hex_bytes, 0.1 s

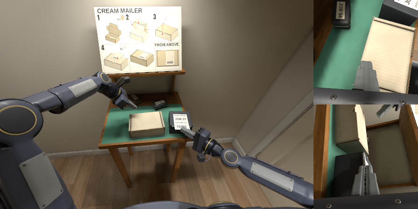R 134 514 386, -69 12 71, 0 -98 17, 0. L -123 466 503, 54 82 18, 32 -1 -95, 0. Camera 597, 0 67 75, 100 0 0

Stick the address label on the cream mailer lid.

82686980A7F881D801FFF800800800800800800FFF
